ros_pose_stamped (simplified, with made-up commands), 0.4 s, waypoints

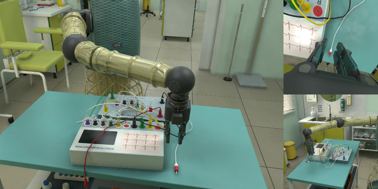R 946 76 112, -11 4 -99, 37 93 0, 30. Camera 1601 -224 664, -85 23 -48, 25 97 2
pose: {position: {x: 0.9459, y: 0.0758, z: 0.1122}, orientation: {x: -0.190, y: -0.980, z: -0.009, w: 0.059}}
gripper: {position: 0.0301}

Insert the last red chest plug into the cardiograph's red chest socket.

pose: {position: {x: 0.9724, y: 0.0790, z: 0.0724}, orientation: {x: -0.176, y: -0.984, z: 0.001, w: 0.001}}
